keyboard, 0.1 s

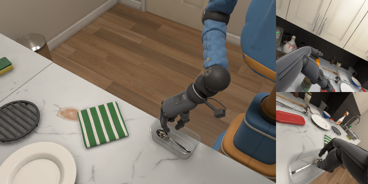R 98 708 477, -1 100 -2, -100 -1 -4, 6, tips 16 30 124, 25 63 125, 6 44 75, -13 40 67. L 282 375 222, -91 41 11, 17 11 98, 96, tips 17 13 122, 29 -106 124, 6 -107 125, -18 -107 121. Camera 792, -1 75 66, 100 2 0

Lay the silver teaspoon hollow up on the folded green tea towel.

R> f11 w1
